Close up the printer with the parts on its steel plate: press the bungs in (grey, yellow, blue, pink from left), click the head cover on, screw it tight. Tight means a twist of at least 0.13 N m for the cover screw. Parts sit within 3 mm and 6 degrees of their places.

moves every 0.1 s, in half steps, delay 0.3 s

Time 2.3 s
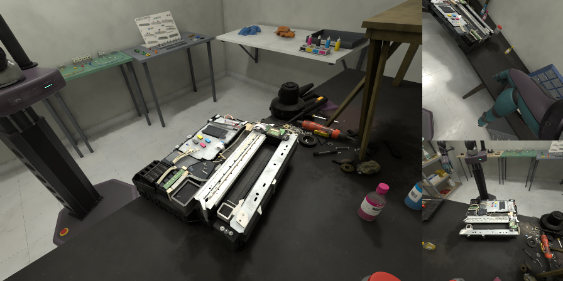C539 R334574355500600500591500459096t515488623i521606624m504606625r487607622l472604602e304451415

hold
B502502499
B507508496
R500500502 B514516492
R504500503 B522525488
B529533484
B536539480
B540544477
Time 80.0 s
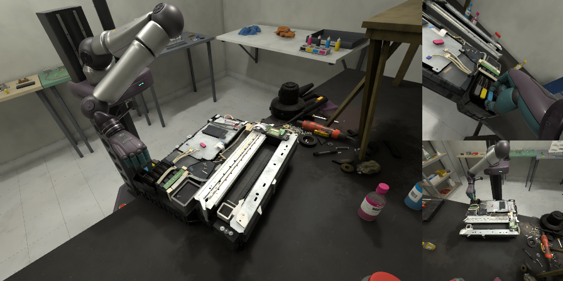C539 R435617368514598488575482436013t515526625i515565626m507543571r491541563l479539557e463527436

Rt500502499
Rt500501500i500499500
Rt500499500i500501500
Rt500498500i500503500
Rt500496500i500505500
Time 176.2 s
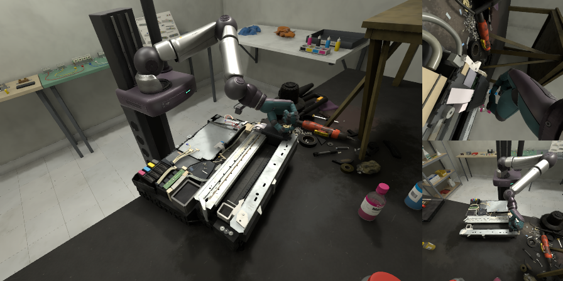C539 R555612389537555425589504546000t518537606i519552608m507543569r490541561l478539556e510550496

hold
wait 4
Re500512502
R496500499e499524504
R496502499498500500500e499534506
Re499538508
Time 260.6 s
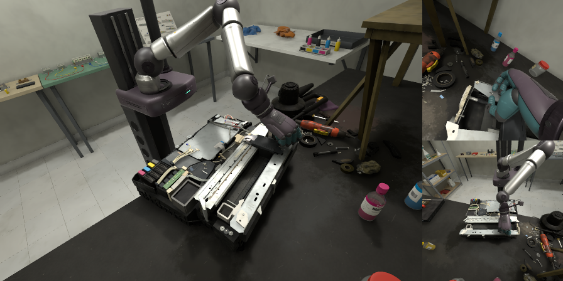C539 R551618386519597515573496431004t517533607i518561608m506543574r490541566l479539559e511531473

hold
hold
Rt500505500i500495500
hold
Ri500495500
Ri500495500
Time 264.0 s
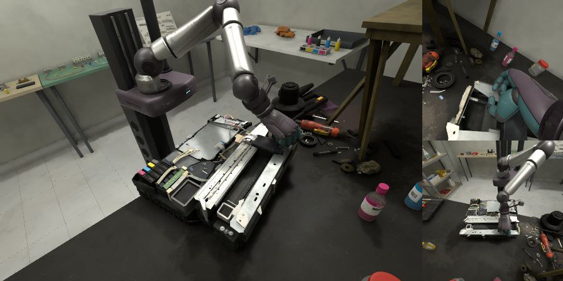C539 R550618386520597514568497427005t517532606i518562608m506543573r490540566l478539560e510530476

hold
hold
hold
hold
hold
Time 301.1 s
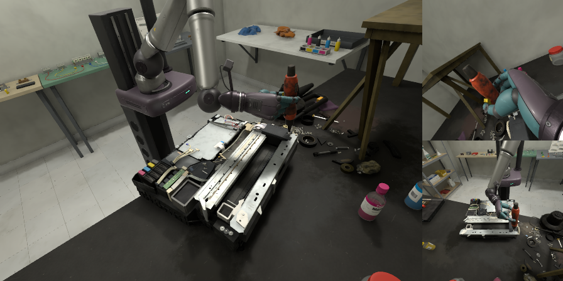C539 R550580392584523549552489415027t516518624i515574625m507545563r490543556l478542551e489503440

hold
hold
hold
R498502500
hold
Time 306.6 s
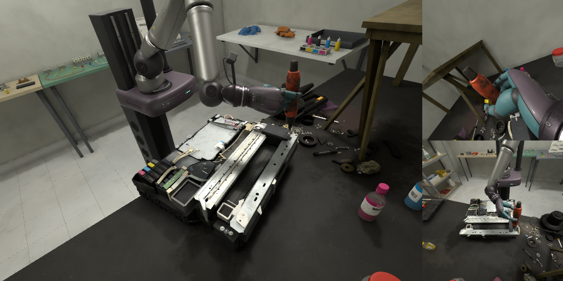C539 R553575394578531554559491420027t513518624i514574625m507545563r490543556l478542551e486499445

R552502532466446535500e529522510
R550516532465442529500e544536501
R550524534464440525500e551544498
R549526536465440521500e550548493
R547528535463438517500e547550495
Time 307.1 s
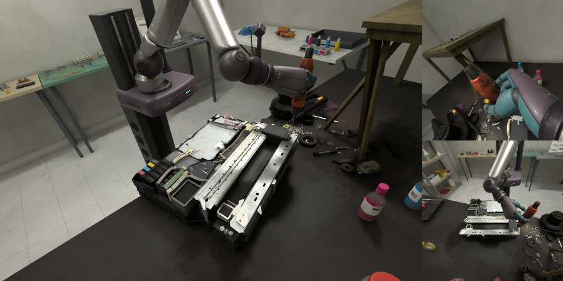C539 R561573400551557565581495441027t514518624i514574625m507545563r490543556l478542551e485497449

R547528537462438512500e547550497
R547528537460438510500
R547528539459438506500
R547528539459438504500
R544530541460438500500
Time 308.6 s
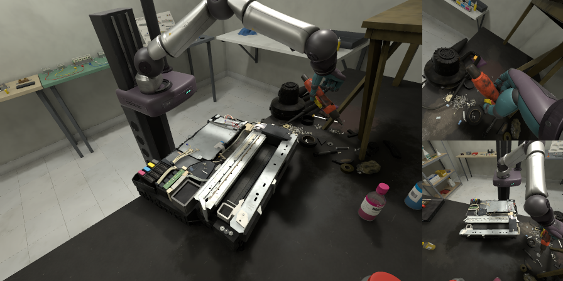C539 R587599420494599509582500557027t515518624i514574625m507545563r490543556l478542551e507522454

R527632522465460466500
R520618515474468474500e524558504
R513592510
R505566505493488493500
R502546502500494500500t500525494i504476494
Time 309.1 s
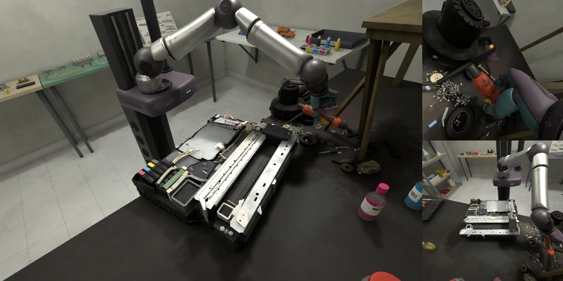C539 R595626425519597482560503580027t516518624i514574625m507545563r490543556l478542551e512533460

R498536500502498502500
R496524499
R496512499502500502500
hold
hold
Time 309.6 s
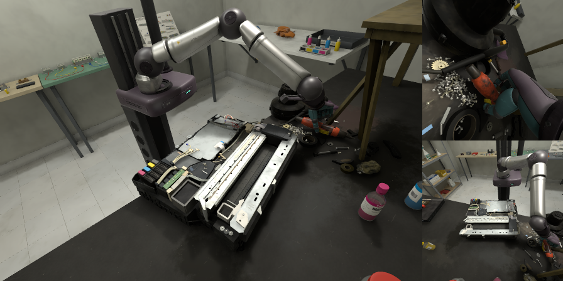C539 R596637425521596481556504583027t515518624i515574625m507545563r490543556l478542551e515540458

hold
hold
hold
hold
hold
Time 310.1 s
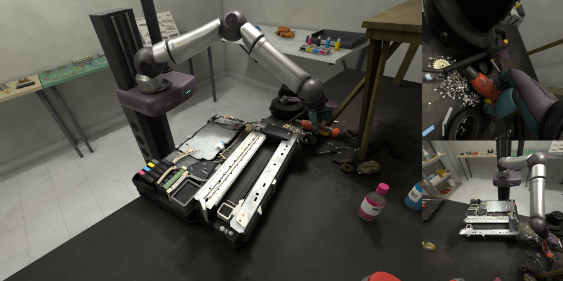C539 R596638425520596482555504583027t514518624i515574625m507545563r490543556l478542551e515541458

hold
hold
R498498500t502522495i502478494
Rt501510499i501490499
Rt500499500i500501500
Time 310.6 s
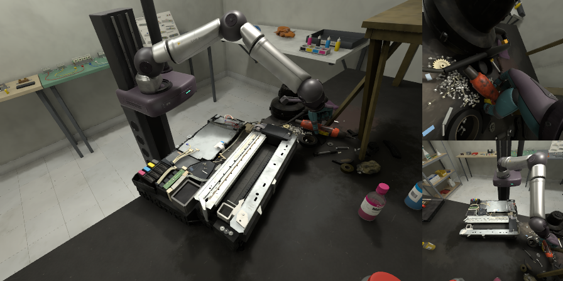C539 R596638425520596482555504583027t514518624i515574625m507545563r490543556l478542551e515541458

Rt500498500i501502500
Rt499498500i500502500
Rt500495500i500505500m500499504r500498502l500499501
Rt500495500i500506500m500499506r500497504l501498505
Rm500500506r500498506l501499504
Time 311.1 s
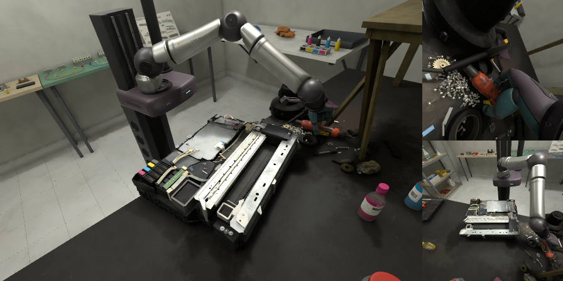C539 R596638425520596482556504583033t515513625i515579625m507545563r490543556l478542551e515541458

Rt500499500i500501500m500500506l501498504
Rt500501500m500500506l501498503
Rr500500502l501499503
Rr500500502
Rr500500502
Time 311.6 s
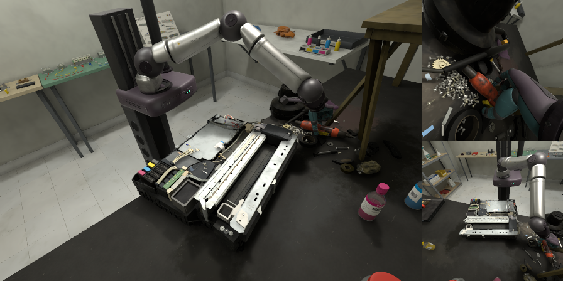C539 R596638425520596482555504583040t515509625i515584625m507544571r490540562l478539556e515541458

Rr500500502l500500502
Rr500500502
Rt500497500i500503500
R498482500t500486500i500514500
R498460500i500514500
R496434499500502500500
R490416499502504502500e485454516
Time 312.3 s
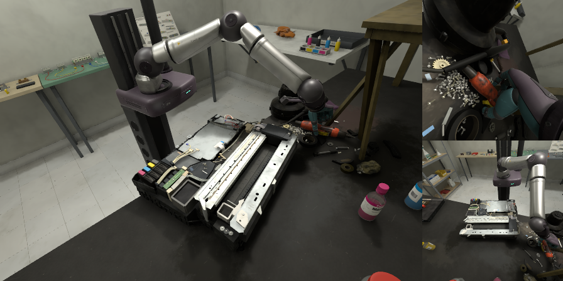C539 R596638425520596482555504583041t514508625i515585626m507544574r490540566l479539560e515541458

R480396497503508505500t501499500e479440521
R468380495505514507500e470426526
R455366493509520507500e462416527
R445360490511526510500
R432368482513538510500
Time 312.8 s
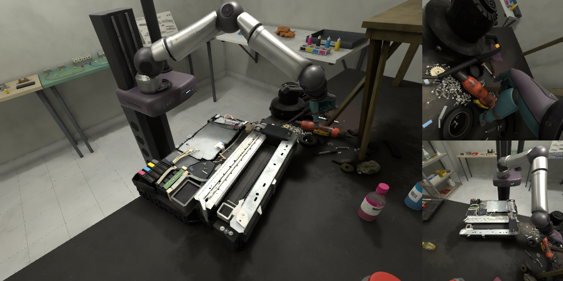C539 R594622425518597482558504581060t515496625i515598625m507544574r490540566l479539560e512531461

R423380476515550510500
R412404469515560508500e440418536
R406428464515568508500
R405448461515572506500
R405458459516574504500
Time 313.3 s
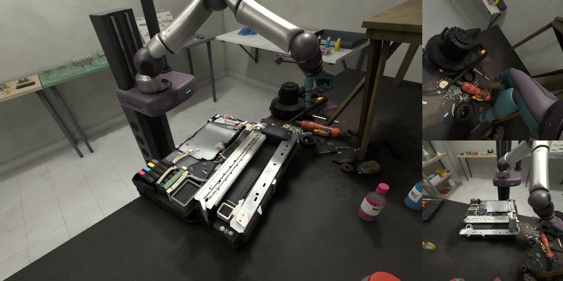C539 R582599422509599487577502564060t515495625i515598625m507544574r490540566l479539560e501513466

R409462460514570502500e447450530
R417468463512562502500e453458527
R437476474508546501500e466472521
Re482484513
R481492493502512500500
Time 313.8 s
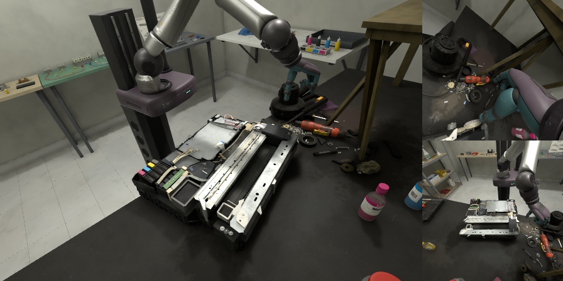C539 R566591415502600494596500527060t515495625i515598625m507544574r490540566l479539560e492503471

hold
hold
hold
hold
hold
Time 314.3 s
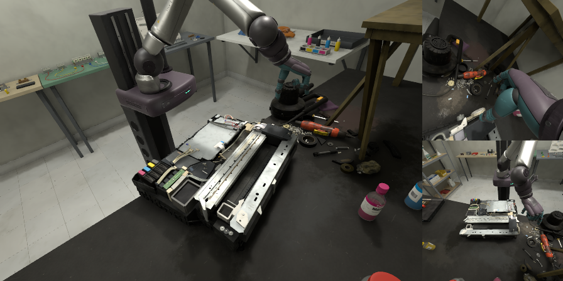C539 R560588413500600496599500511060t515495625i515598625m507544574r490540566l479539560e488499474

hold
hold
hold
hold
hold
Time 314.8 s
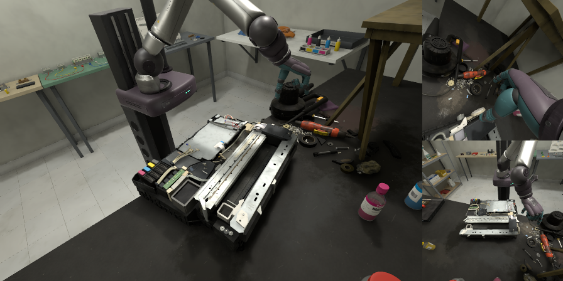C539 R560588413500600496599500511060t515495625i515598625m507544574r490540566l479539560e488499474

hold
hold
hold
hold
hold
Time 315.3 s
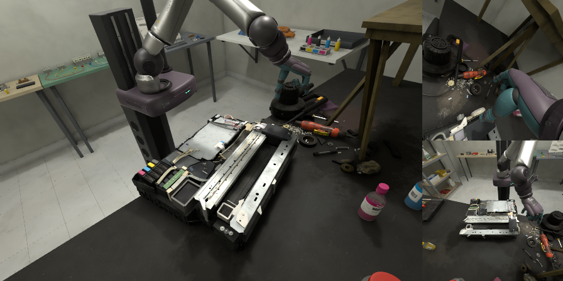C539 R560588413500600496599500511060t515495625i515598625m507544574r490540566l479539560e488499474

done
